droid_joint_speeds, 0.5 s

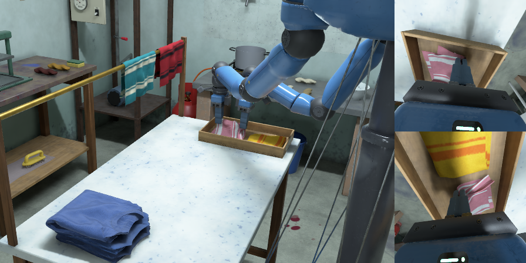R joints -17 19 91 6 -109 -8, 524 -57 57, -1 10 -100, -46 88 9, 3. L joints -22 44 50 0 -97 -130, 623 -4 58, -5 2 -100, 46 -89 -4, 3. Torso joints 670. Base. Camera -664 1226 759, 70 -60 -39, -64 -77 5

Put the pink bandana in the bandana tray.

[0.08, 0.01, -0.15, 0.03, 0.10, -0.08, 1.00, -0.05, 0.16, -0.43, -0.05, 0.27, 0.06, 1.00, 0.000, 0.000, 0.000, 0.000]
